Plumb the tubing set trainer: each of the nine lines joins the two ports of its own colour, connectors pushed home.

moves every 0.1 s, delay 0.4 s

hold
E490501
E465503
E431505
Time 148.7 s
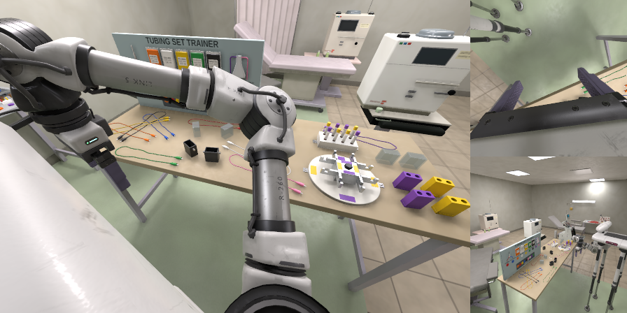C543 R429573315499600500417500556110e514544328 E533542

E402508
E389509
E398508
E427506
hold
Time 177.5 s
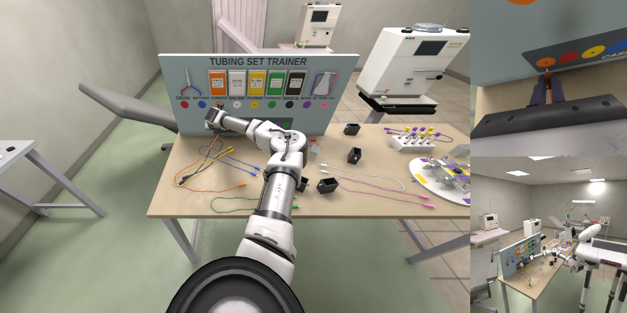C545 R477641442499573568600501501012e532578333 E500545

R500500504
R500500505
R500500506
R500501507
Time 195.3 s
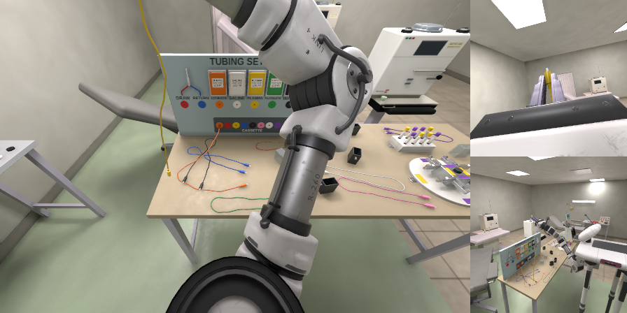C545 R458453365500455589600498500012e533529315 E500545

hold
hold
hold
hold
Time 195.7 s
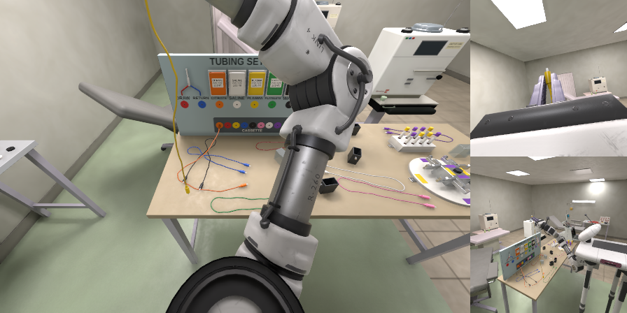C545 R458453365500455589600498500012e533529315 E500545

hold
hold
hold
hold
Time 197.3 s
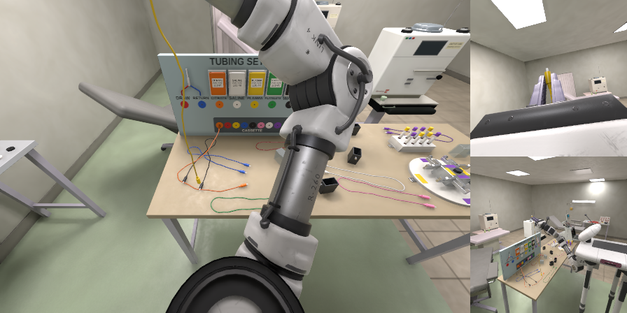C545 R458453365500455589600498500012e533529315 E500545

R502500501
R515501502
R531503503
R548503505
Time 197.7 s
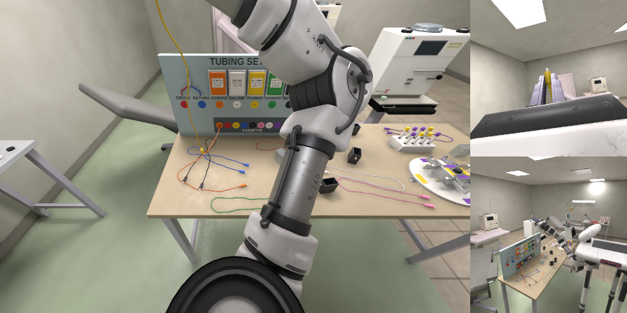C545 R458453365500455589600498500012e533529315 E500545

R558502508
R564501510
R565500510e540528485
R565501510
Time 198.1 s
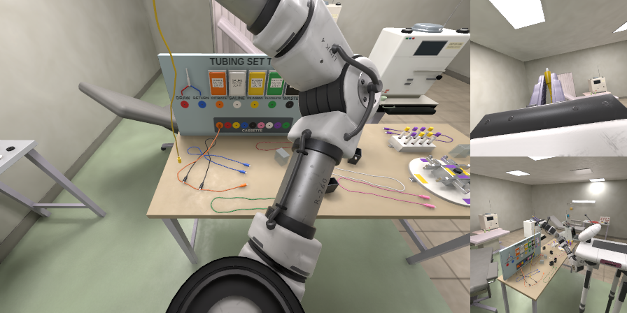C545 R469454366500455589600498500012e541534314 E500545

R565502510
R565507510
R562514510499500500500
R552530509495500500500e528533479
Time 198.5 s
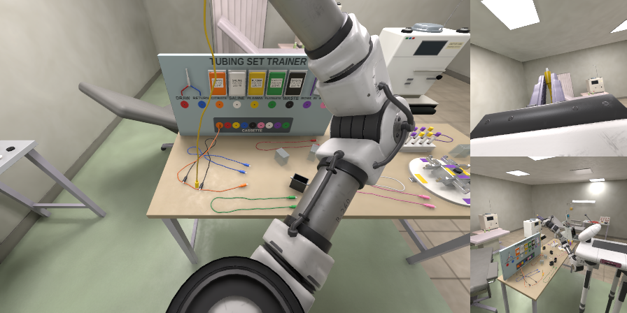C545 R492455369500455589600498500012e553543311 E500545

R539546508490500500500
R520560509484500500500
R504568512479500500500
R494571515476500500500
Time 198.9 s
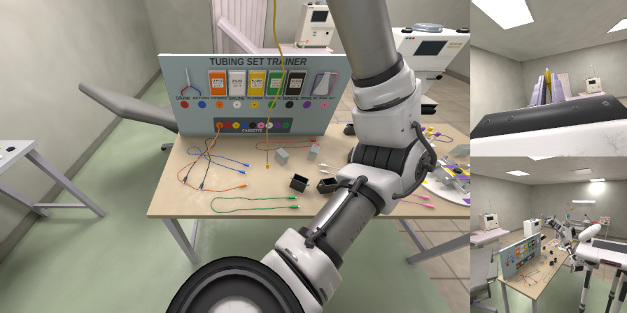C545 R517459373500456590600499500012e566556304 E500545

R492570517476500500500
R492569519477500499500
R491569520477500499500
R490568521478500500500
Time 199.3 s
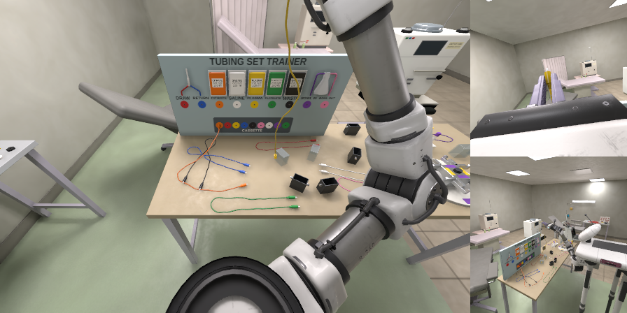C545 R524487378499481598600499500012e574569296 E500545

R489567521478500500500
R489567521478500500500
R490567521478500500500
R490566521478500500500
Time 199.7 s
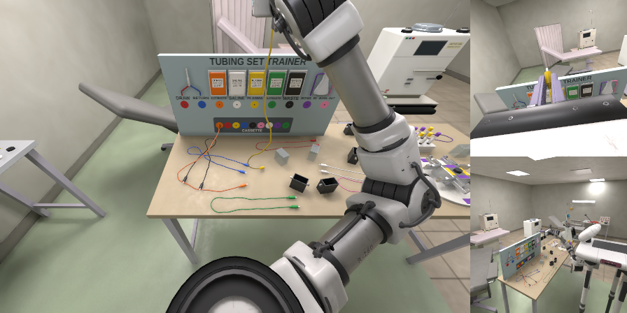C545 R520511384499509600600498501012e574572296 E500545

R490566520478500500500
R490565519478500500500
R490565519478500500500
R490565519481501500500
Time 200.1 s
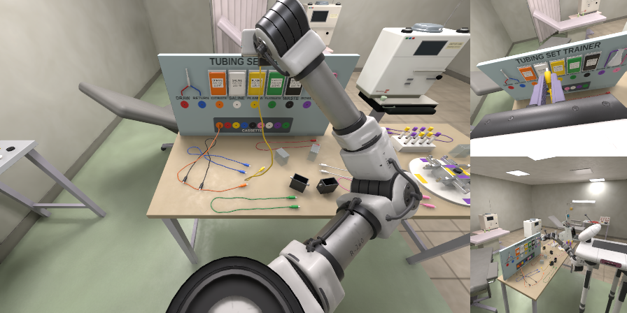C545 R515542394499541591600499502012e572576301 E500545

R489564520484500500500
R489563520489500500500
R490562521493500500500
R490561522
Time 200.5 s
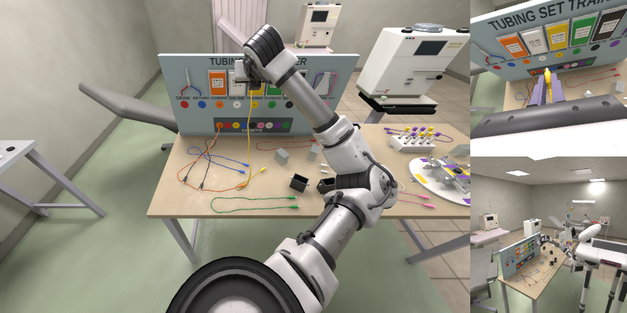C545 R511568402499566575600500502012e567580308 E500545

R490561522
R489561523
R489561523
R490560524
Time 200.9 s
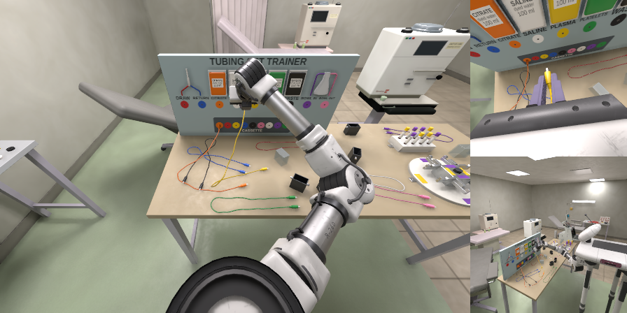C545 R507591409499574567600500502012e564587311 E500545

R491558526
R492554529
R495547532
R497532535501500501500
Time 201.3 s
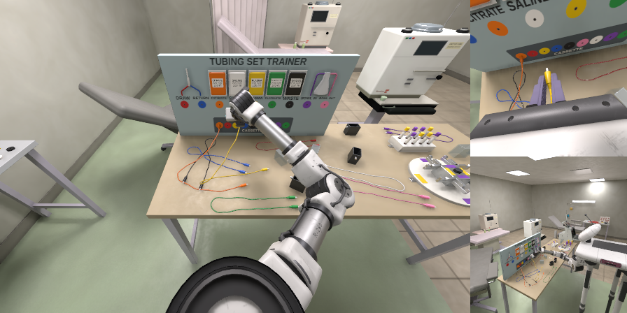C545 R502619419499574567600500502012e558601313 E500545

R499518535
R500506531
R501500524
R501497514
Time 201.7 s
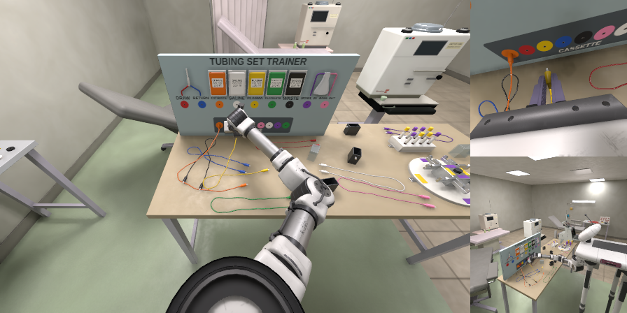C545 R500638432499574567600500502012e550608318 E500545

hold
hold
hold
hold
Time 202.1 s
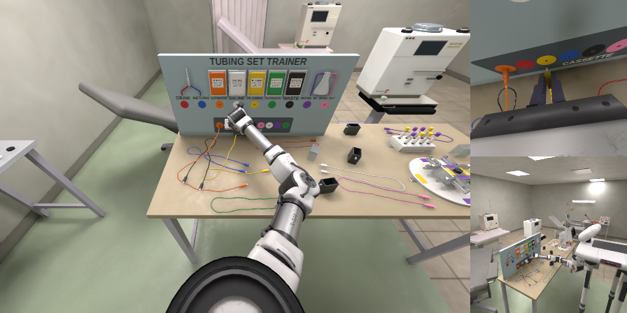C545 R500640442498574567600500502012e543606323 E500545

R501500502
R501501505
R501500506
R500500505
R500499504
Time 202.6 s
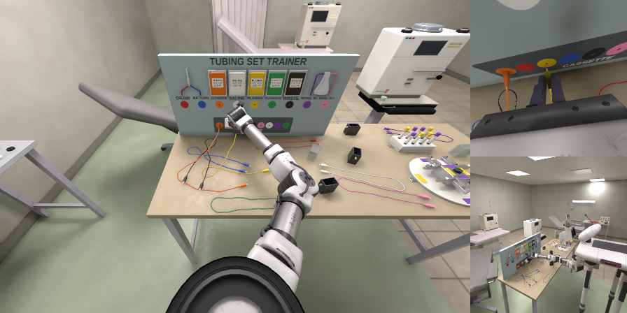C545 R500640442498574567600500502012e543606323 E500545

R499500504
R500500505
R500500506
R500501507
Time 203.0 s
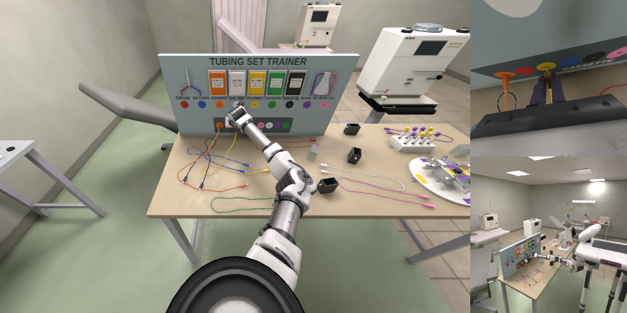C545 R500640444498574567600500502012e542605324 E500545

R500501507
R500501507
R500501507
hold
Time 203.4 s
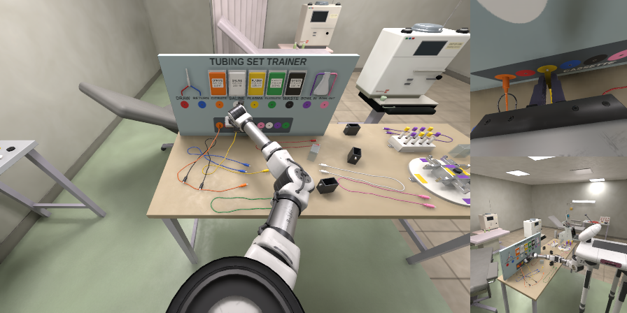C545 R500640445498575567600500502012e541605325 E500545

hold
R501502507504500500500
R501502507506500500500
R501502509506500500500
R500502510
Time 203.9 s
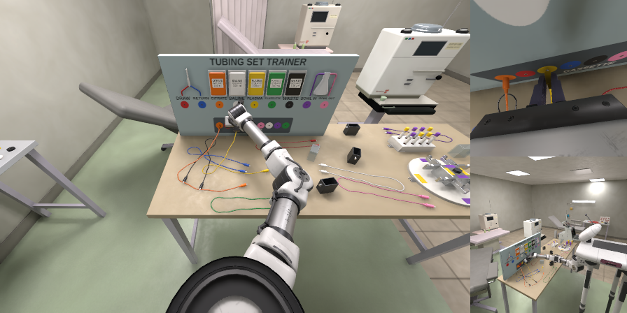C545 R500641446498575566600500502012e540604326 E500545

R500502511
R500502513
R501502514
R501502514
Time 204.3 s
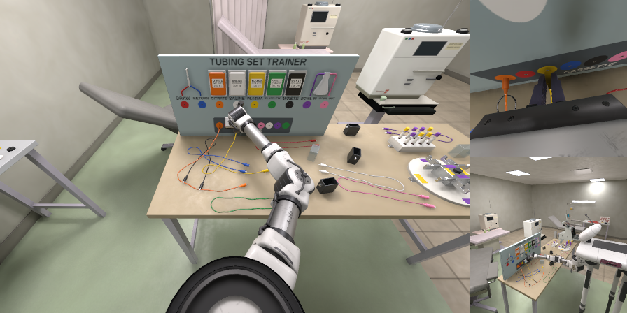C545 R500641446498572569600500502012e541606325 E500545

R501502512
hold
hold
R500501507
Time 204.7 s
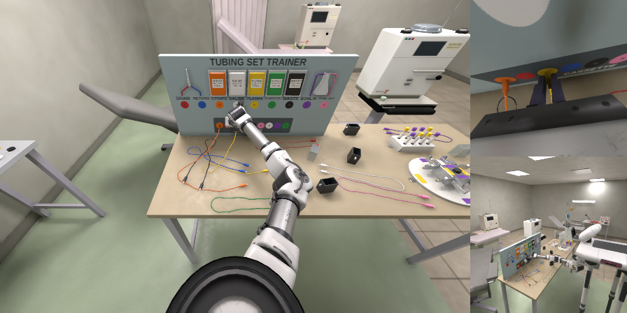C545 R500641447498573569600500502012e540605326 E500545

R501500503
R500500501
R500499499
R500499499
hold
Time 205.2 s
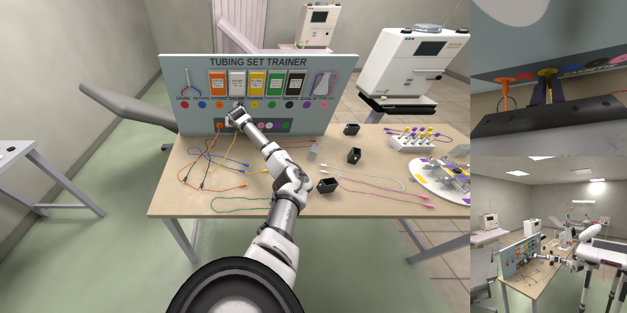C545 R500641447499572569600500502012e540605326 E500545

hold
R500499499500500500521
hold
hold
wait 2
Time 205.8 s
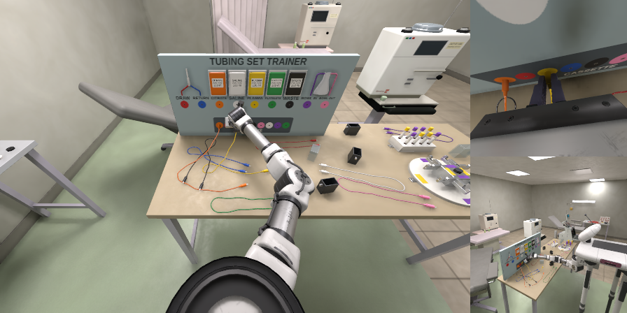C545 R500641447498571570600500502012e541606324 E500545

hold
R501496494
R503487484
R507482471498504501500
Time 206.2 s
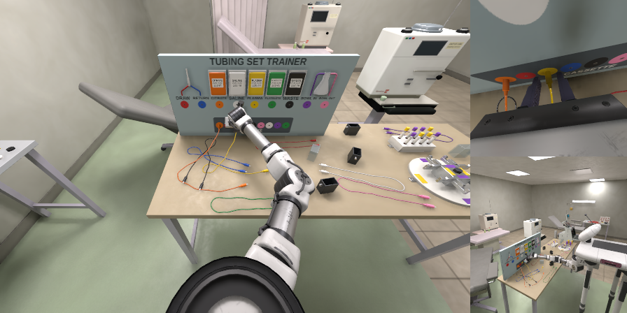C545 R500640446498571570600500502033e541606324 E500545

R512485459495511502500
R517493453492519503500
R519498453490526504500
R518501456490530503500
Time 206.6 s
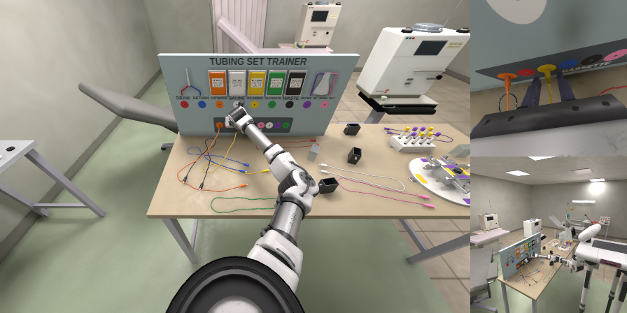C545 R501636440499572570600501500033e546606321 E500545

R518501457491532502500
R518502456493532501500e506491499
R519502456495532499500e511478499
R520503456497533497500e513467500
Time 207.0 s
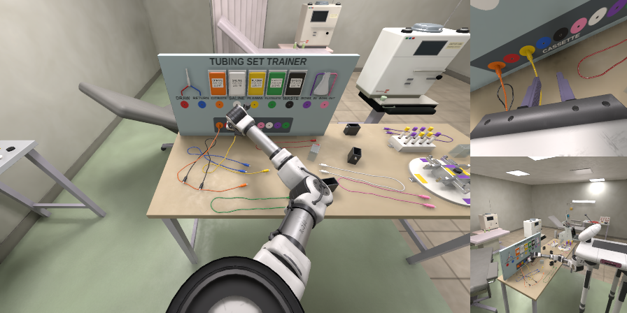C545 R508634422516579559595504469033e551607317 E500545

R520503456499533496500e510466501
R519504456501533495500e508466501
R519505456503532493500e506466501
R518509458503528493500e505469500
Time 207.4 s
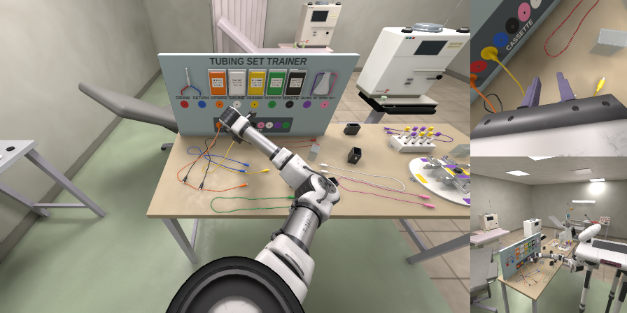C545 R514634407536583544576501435033e554603316 E500545

R517514461503522493500e505476498
R513518471502515495500e504480498
R507521484e501485500
R502517494e499490503
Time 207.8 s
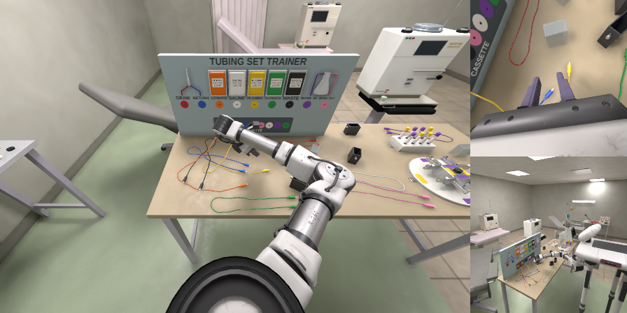C545 R522636389557578526542499409033e558590316 E500545

R500509499e499495501
hold
hold
hold
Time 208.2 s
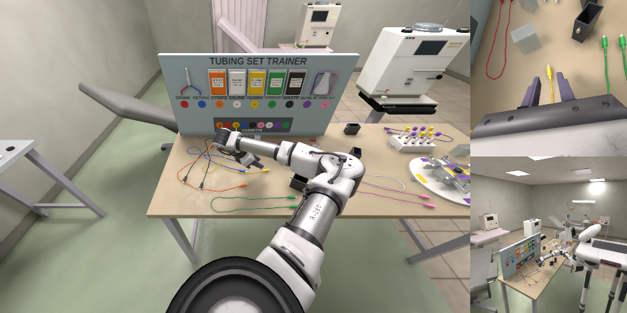C545 R526643380565574517526500403033e559582316 E500545

hold
R508507503500501500500e501495500
R516515506500502500500e501492499
R521523508500503500500e502499499
R519527507500503501500e501507499
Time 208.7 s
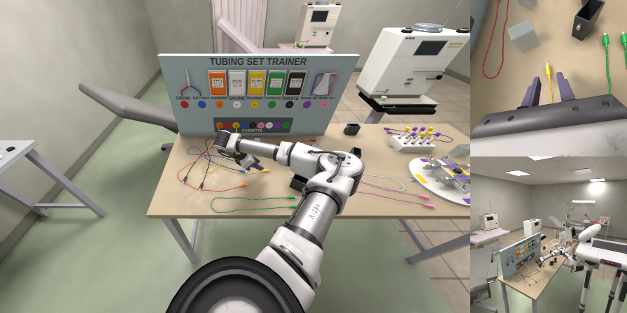C545 R526645380565574517526500403033e559581316 E500545

R512525505
R505518502
R501510500
hold
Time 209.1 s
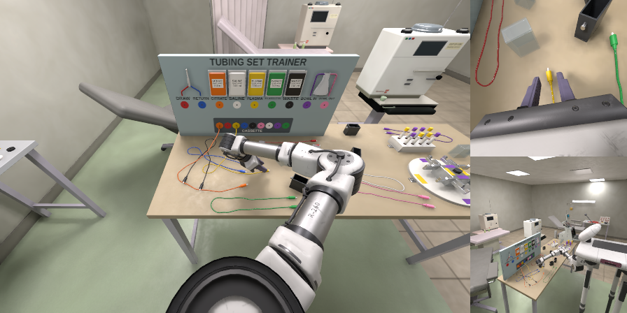C545 R532652382565574515523500403033e559579316 E500545

R500503500500500500500
hold
hold
R500502500500500500468
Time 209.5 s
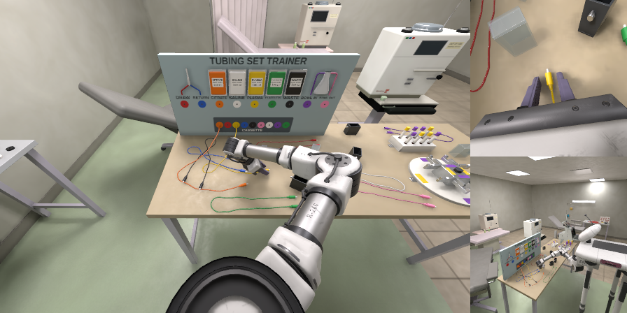C545 R534657383565574515522500402033e559582316 E500545

hold
hold
hold
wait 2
R500486500
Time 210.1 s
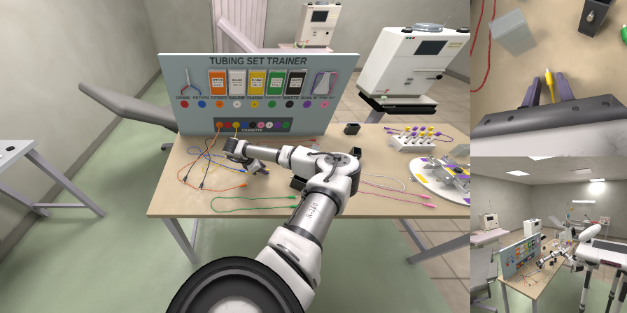C545 R534657383566574515522500402025e559582316 E500545

R499469500
R495450498500498501500e502459496
R490442495499496502500e498443495
R483437492497492503500e498438490
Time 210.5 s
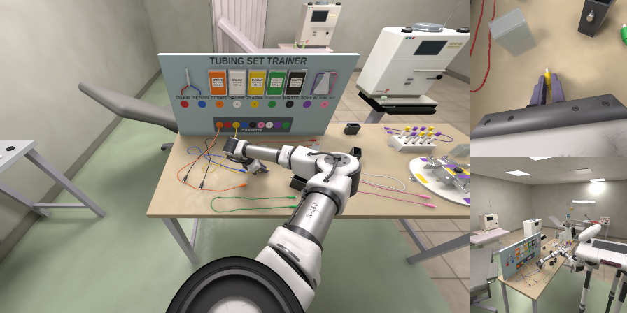C545 R534655382566574514522500402011e559581316 E500545

R478439490496488504500e500451486
R473441489496486505500e502461484
R471442488497485505500e503470484
R468442489497484504500e502479488
